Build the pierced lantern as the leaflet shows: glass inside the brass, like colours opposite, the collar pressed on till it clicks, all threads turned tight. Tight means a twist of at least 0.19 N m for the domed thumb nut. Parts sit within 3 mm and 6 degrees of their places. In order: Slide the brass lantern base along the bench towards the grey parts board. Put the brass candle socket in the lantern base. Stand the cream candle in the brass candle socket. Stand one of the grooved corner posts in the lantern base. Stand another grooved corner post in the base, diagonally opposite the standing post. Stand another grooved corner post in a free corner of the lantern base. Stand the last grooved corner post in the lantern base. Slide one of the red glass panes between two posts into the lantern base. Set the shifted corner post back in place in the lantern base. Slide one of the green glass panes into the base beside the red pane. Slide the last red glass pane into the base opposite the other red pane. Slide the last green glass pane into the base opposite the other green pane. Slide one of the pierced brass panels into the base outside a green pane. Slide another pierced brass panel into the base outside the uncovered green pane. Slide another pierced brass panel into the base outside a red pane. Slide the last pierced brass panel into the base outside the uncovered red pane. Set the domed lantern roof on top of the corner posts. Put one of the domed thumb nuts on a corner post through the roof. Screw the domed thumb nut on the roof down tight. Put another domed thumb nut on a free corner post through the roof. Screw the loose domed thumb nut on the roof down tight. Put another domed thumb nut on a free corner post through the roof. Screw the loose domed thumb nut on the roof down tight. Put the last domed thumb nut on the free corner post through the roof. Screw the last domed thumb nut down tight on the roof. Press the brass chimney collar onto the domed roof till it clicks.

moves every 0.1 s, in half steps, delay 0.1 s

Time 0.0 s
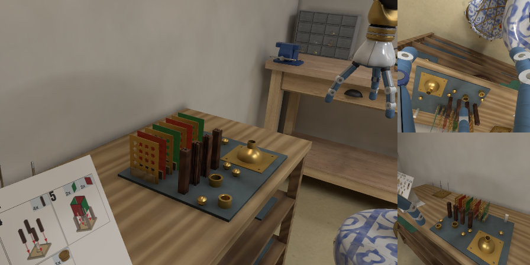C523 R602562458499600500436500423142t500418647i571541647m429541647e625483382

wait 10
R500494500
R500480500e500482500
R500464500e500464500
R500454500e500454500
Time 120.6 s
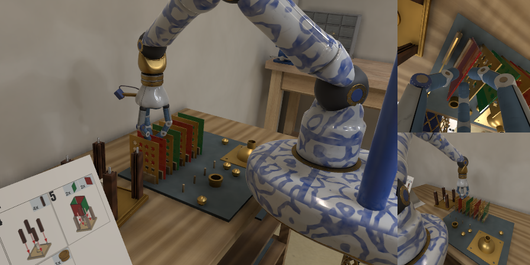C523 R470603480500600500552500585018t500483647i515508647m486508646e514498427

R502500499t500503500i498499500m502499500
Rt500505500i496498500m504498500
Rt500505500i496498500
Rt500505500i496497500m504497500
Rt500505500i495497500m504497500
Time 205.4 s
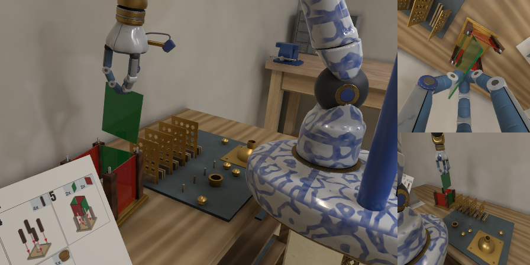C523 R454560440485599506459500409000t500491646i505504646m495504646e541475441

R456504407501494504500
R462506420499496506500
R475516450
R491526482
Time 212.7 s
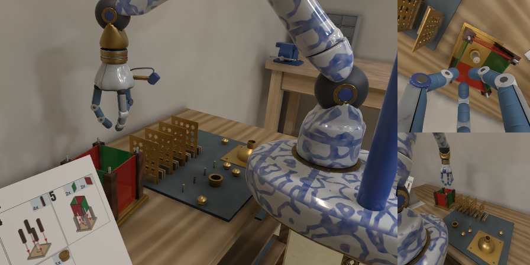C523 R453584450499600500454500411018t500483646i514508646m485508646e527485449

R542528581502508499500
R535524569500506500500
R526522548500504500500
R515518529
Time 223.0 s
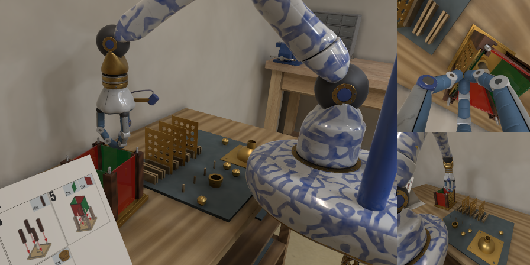C523 R452598452501600500463501407003t500489646i508505645m493505646e520492452

Rt500494500
Rm494503501
hold
R500498500i502501501
R500482500m498500501
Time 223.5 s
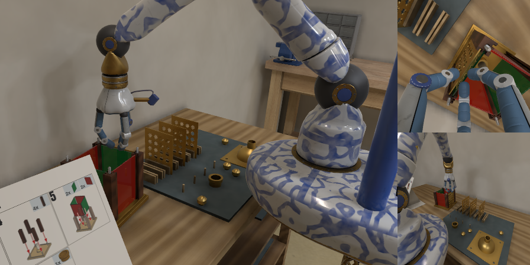C523 R452598452501600500463501407016t500483646i514508646m487508646e520491452

R504466505e514486492
R516462523500504500500m499500500
R531470545500508500500
R544484567500510500500
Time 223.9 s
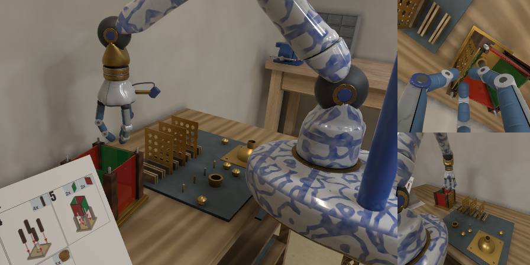C523 R454592455501600500462501408018t500483646i515509647m485508647e525487452

R551496579500512500500
R555502584500512500500
R557504583500512500500
R552502577501512502500
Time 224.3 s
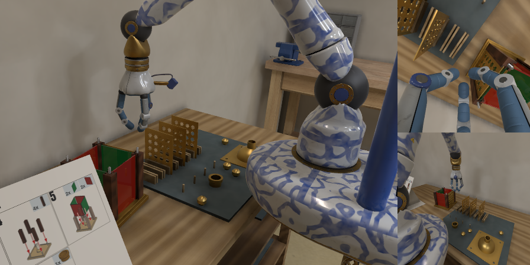C523 R465591472500600500454500411018t500483646i515509647m485509647e532483458

R543502566501510502500
R529506546500508500500
R518510529
R510508512
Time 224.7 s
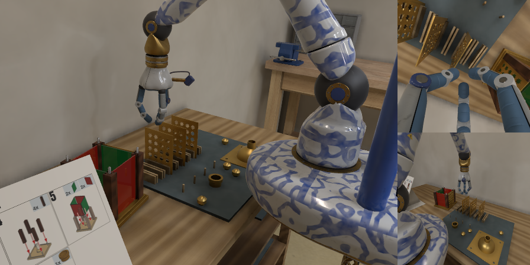C523 R473592484500600500448500415018t500483646i515509647m485509647e535482462

hold
hold
hold
R497510500500502500500
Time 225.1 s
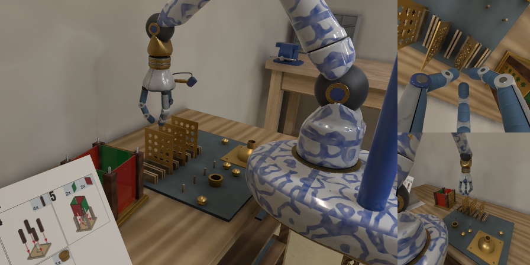C523 R474593485500600500448500415018t500483646i515509647m485509647e535482462

R496524501
R496534501
R498538501
R500534500
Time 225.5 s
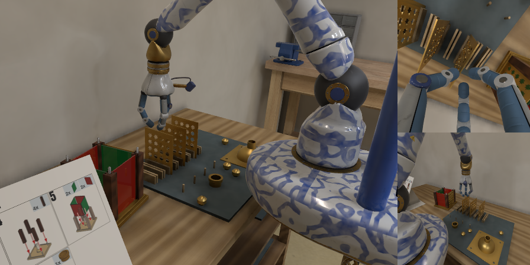C523 R473598485500600500447500415018t500483646i515509647m485509647e532485464

R500524500
R500512500
hold
hold
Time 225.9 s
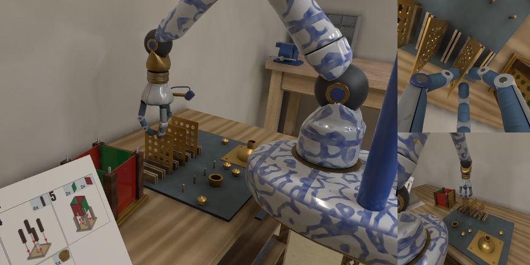C523 R473603485500600500447500415018t500483646i515509647m485509647e530486464

Rt500502501i497498500m502499500
Rt500504501i495497500m504498500
Rt500505500m504498500
Rt500506500i495497500m505497500
Rt500506500i495497500m505497500
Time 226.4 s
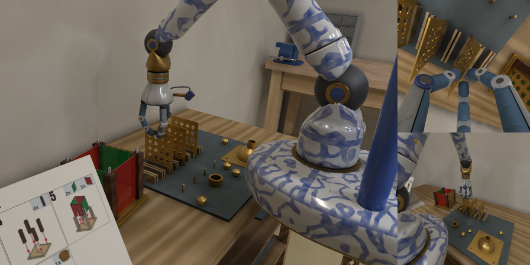C523 R473603485500600500447500415009t500488647i510506647m488507647e530486464

Rt500505500i495497500m505497500
Rt500500499i499499499m505497499
Rt500503498i497497498m502498499
Rt500512494i487491491m511493492
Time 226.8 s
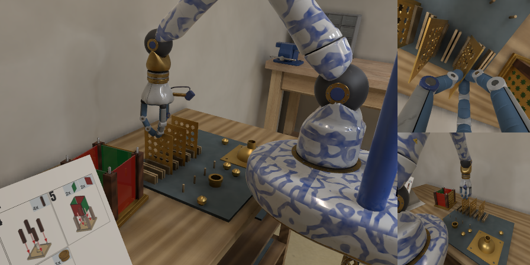C523 R473603485500600500447500415002t500490647i507505647m493505647e530486464

Rt500521488i477486483m520487484
Rt500526484i472483476m526484477
Ri473483477m526484478
Rt500524485i473483476
Rt500523485
hold
R500496500
R500480500
R500458497
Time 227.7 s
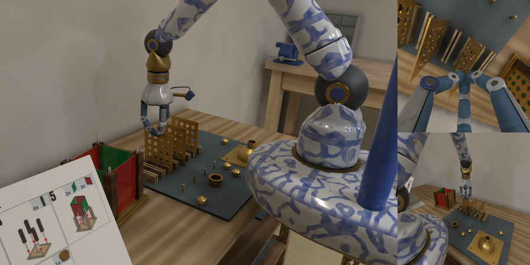C523 R473602486500600500447500415000t500492646i505504646m495504646e531486464

R500434497
R498416494
R493404482501500502500
R486402467501498502500
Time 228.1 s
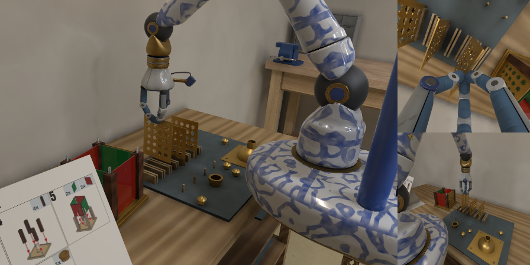C523 R473590485499600500447500415000t500492646i505504646m495504646e536481462

R478408451503496503500
R473418437503496503500
R466434422502494506500
R461448413503492507500
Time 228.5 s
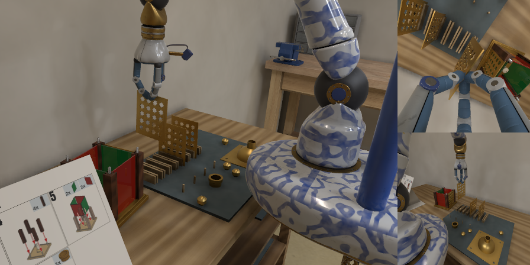C523 R468569473496600502449500414000t500492646i505504646m495504646e543475453

R460458409503492507500
R459460407503494507500
R459460407503494507500
R459462407503492507500
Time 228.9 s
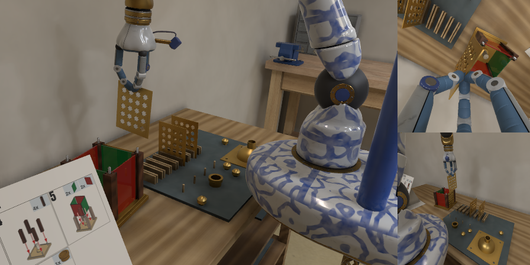C523 R459559453491599505454500411000t500492646i505504646m495504646e543475447

R459462407503492507500
R459464407503494507500
R459480407503494507500
R461502411502492509500
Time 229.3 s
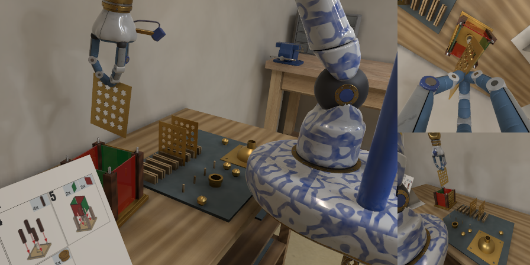C523 R450552433486599507459501409000t500492646i505504646m495504646e537477440

R470534434
R484558464500496503500
R494558487
R500542497
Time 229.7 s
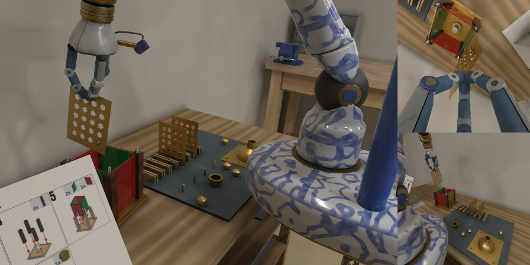C523 R445560421483598508462500407000t500492646i505504646m495504646e532481437

R500520500
R500506500501500502500
hold
hold
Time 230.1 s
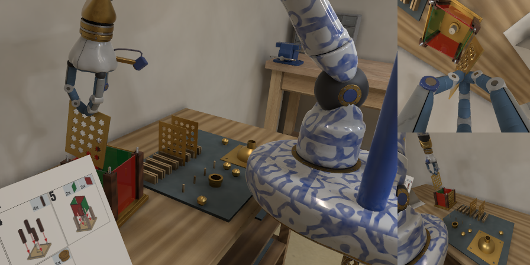C523 R444565421482598508462501407000t500492646i505504646m495504646e531481437

R501498502
R503502500
R504504499503500500500
R504506499
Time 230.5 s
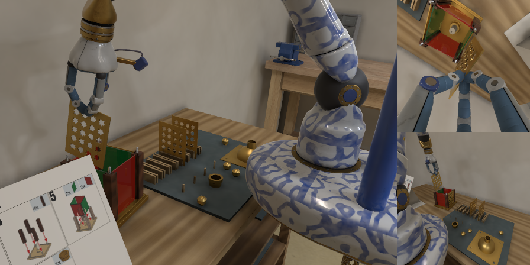C523 R445565421482598508462501408000t500492646i505504646m495504646e532481437

R503508500
R501508502501500502500
R500508500
R502508499
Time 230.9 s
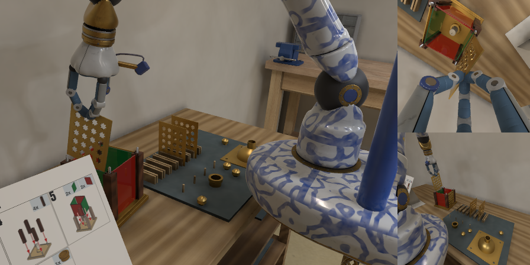C523 R445567421481598510462502408000t500492646i505504646m495504646e532481436

R501508502
R501506502499500496500
R500504500498500494500
R497502500498500494500
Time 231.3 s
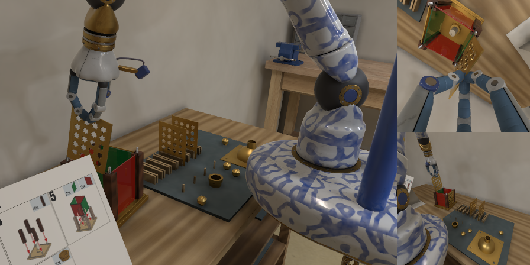C523 R445569421483598509462502408000t500492646i505504646m495504646e530482437

R498502501497500493500
R497502503497500493500
R493502503497500493500
R491504505497500493500e482514497
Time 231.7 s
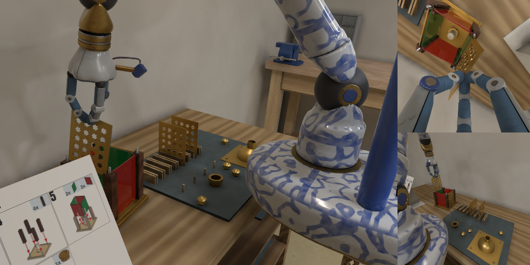C523 R445569421488599507462502407000t500492646i505504646m495504646e527484438

R491504505497500493500
R493506503498500494500
R494508502499500496500
R494508502497500497500
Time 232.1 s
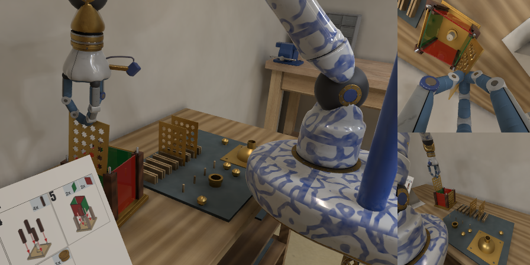C523 R443571422493600505462502407000t500492646i505504646m495504646e523487437

R496508501497500497500
R497504503
hold
hold
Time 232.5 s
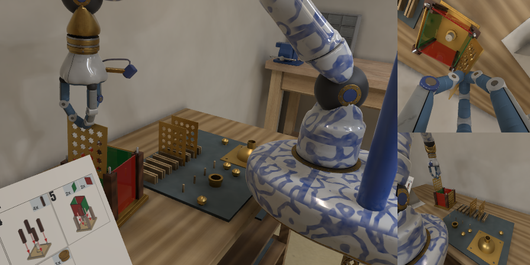C523 R442572422495600504462502407000t500492646i505504646m495504646e522489438

R497506503499500496500
R493514503497500493500
R488528504497500493500
R491540505498500494500
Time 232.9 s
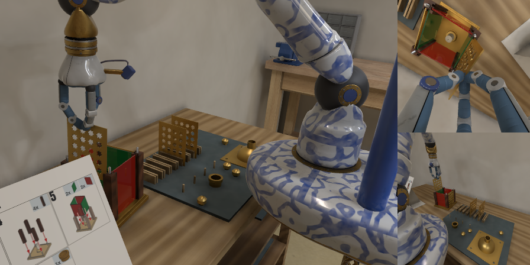C523 R441575423498600502462502407000t500492646i505504646m495504646e518492438

R496558501
R497572500
R500574500
R500564500
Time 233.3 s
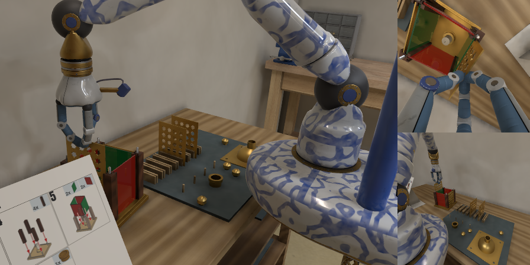C523 R440588423501600502462502407000t500492646i505504646m495504646e513498439

R503548500
R501532502
R500514500
hold
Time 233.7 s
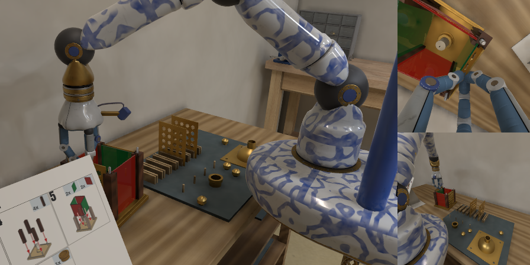C523 R440598423500600502462502407000t500492646i505504646m495504646e511500438

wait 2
R500500500t500512493i485491490m514491490
Rt500499500i499500500m501500500
Ri501500500m499500500
Rt500499500i501500500m499500500
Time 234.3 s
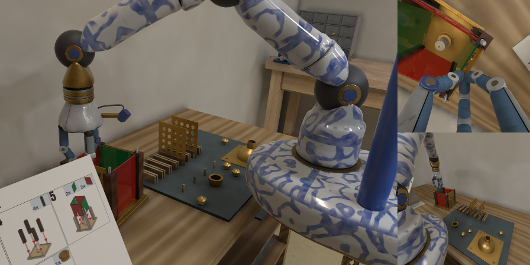C523 R440598423500600502462502407001t500491647i506505647m493505646e511500438

Rt500499499i501500499m499500499
Rt500497500i502501499m498501499
Rt500492500i507504500m494503500
Ri507503500
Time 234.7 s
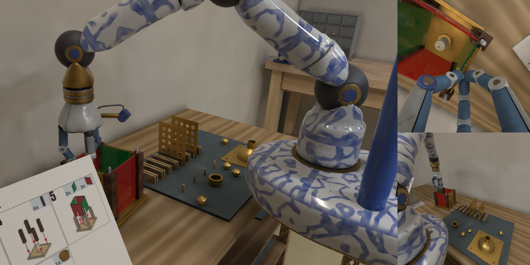C523 R440598423500600502462502407005t500488646i508506646m491506646e511500438

Rt500496500m495502501
hold
R501490502
R501472502
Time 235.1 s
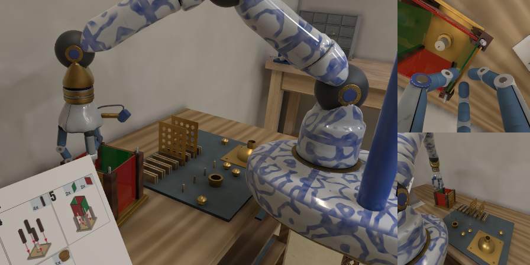C523 R440598423500600502462502407017t500483647i514508646m486508646e512500438

R508462514
R523464538499502498500
R537476565499504498500
R547488583500506500500
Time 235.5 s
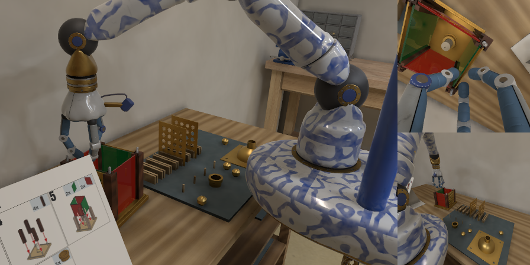C523 R443591429501600501461502408018t500483647i514509646m486508647e517494443

R552498589500506500500
R554500593499506498500
R553500594499506498500
R553500594500506500500
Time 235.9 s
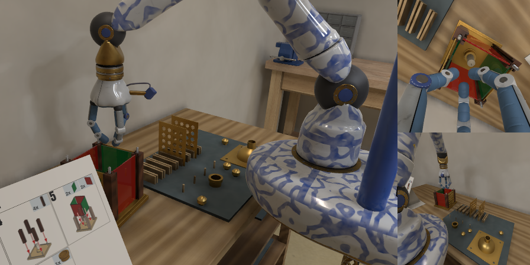C523 R454590448500600501457501410018t500483647i514509646m486508647e525487451

R554502593500506500500
R553502591500506500500
R551500592499506498500
R554500593499506498500
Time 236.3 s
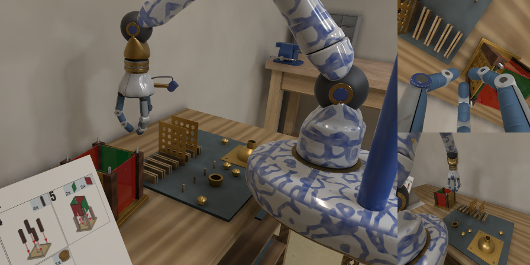C523 R465591468500600500453500411018t500483647i514509646m486508647e533483459

R554502593500506500500
R553502591502506499500
R549500586502506499500
R543500579500506500500
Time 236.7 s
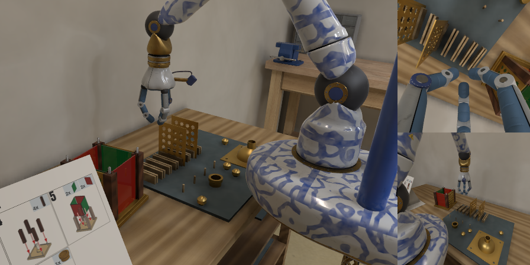C523 R476591487500600500450500414018t500483647i514509646m486508647e539481466

R535504562
R525508541
R513508523
hold
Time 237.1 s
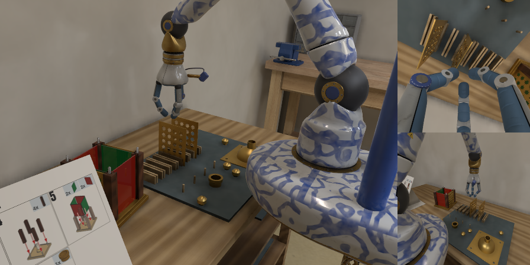C523 R483592499499600500448499415018t500483647i514509646m486508647e541481470

R501500502500502500500
hold
hold
R500512497
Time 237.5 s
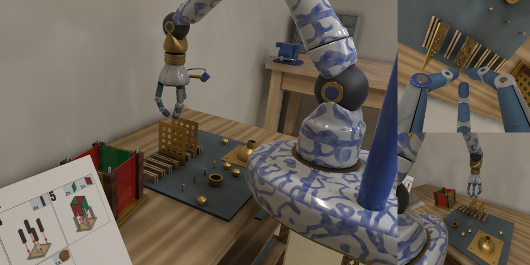C523 R483593500499600500447499415018t500483647i514509646m486508647e541481470

R500524497502500499500
R500534497
R500538497
R502534499
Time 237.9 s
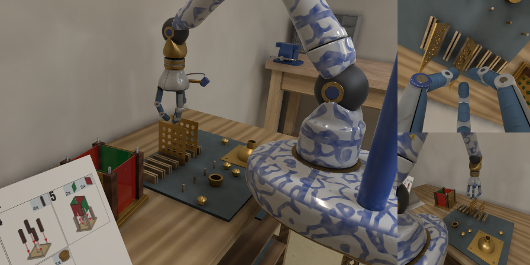C523 R483598499500600500447500415018t500483647i514509646m486508647e538484471

R500524500
R500512500
hold
hold
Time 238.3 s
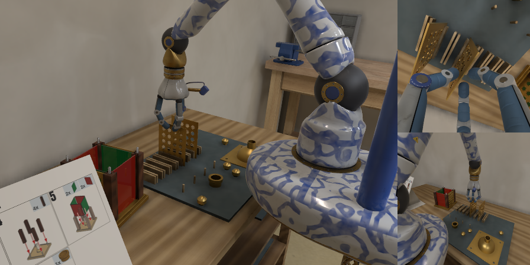C523 R483603499500600500447500415018t500483647i514509646m486508647e537485472

hold
Rt500505500i496497500m504498500
hold
Rt500505500i496497500m504497500
Rt500505500i496498500m504497500
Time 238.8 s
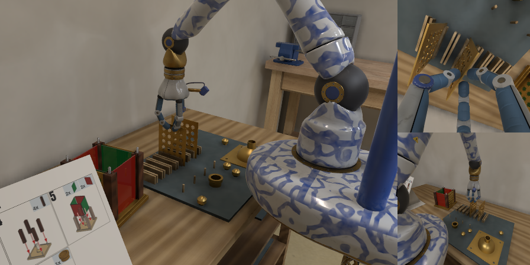C523 R483603499500600500447500415010t500487647i511506647m489507647e537485472

Rt500505500i496498500m504497500
Rt500501500i495497500m505497500
Rt500499499i500500499m505497499
Rt500507497i494496496m506496496
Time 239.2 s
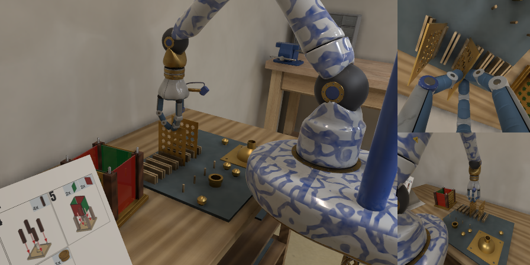C523 R483602499500600500447500415003t500489647i508505647m492505648e537485472

Rt500516492i484490488m516490488
Rt500523486i475485480m524485479
Rt500524485i474484478m526484477
Rt500523485
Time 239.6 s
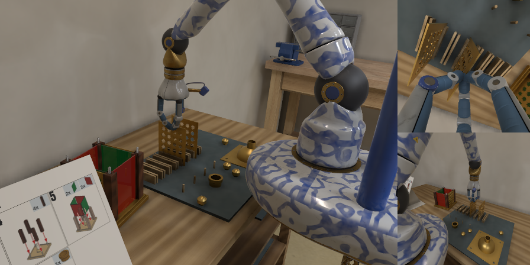C523 R483603499500600500447500415000t500492646i505504645m495504646e537485472

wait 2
R500480500
R500458500
R499432498500502500500
R497416493500504500500
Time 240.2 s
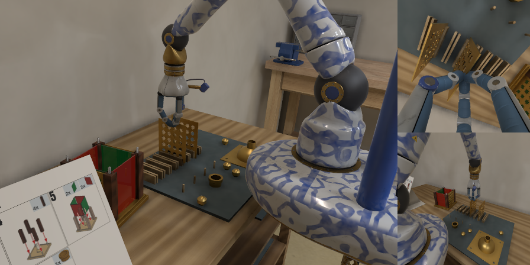C523 R483597499500600500447500415000t500492646i505504645m495504646e540482470

R492404481500510500500
R487404464503520500500
R480414444506530501500
R475428428506540501500
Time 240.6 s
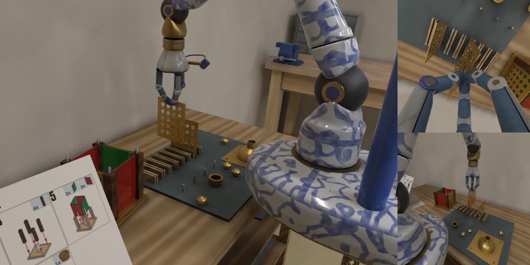C523 R481577494500600502438501422000t500492646i505504645m495504646e547475461

R469446414507548502500
R466460407507552502500
R467468401507554502500
R465472400508556504500
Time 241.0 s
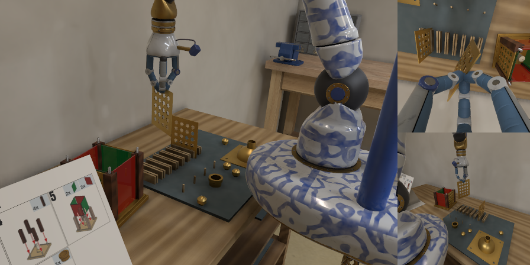C523 R475566475500600507415504448000t500492646i505504645m495504646e548473451

R465474400508556504500
R464476401507556505500
R464476401507556505500
R465474400507556502500
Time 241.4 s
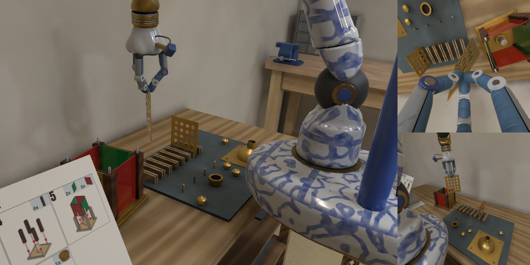C523 R467561454502599513401503487000t500492646i505504645m495504646e543474443

R465474400507556502500
R465482405508554504500
R473506422505546503500
R479532442504534502500
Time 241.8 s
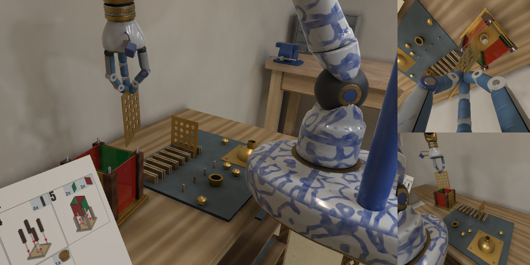C523 R460557433506598517404501526000t500492646i505504645m495504646e534479435

R489542470501518502500
R497536490
R502518499
hold
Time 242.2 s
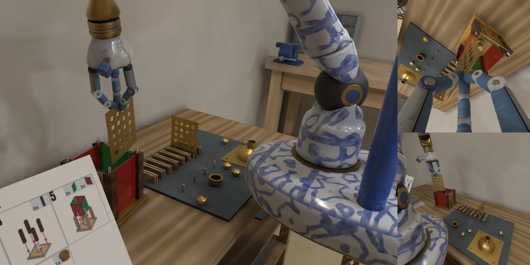C523 R458565427508598517407501538000t500492646i505504645m495504646e530482433

R500500500500500500500
hold
hold
R502500499502500499500
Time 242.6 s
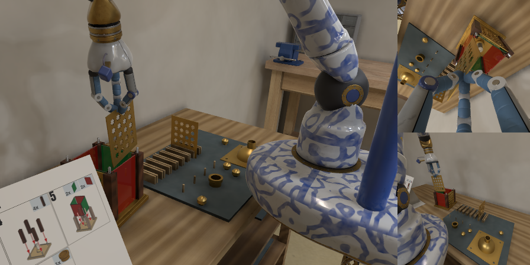C523 R458565427508598517407501538000t500492646i505504645m495504646e530482433

R502504499
R500506497503502497500
R500506497
R502508499
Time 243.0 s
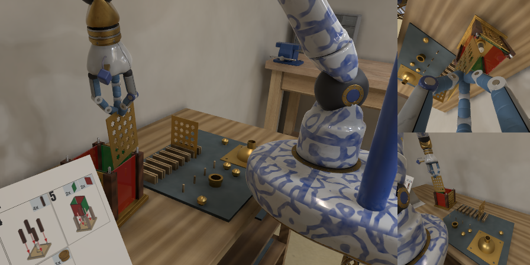C523 R459566426509598519408501538000t500492646i505504645m495504646e529483432

R501510502
R500510500
R500508500
R500506500498500501500
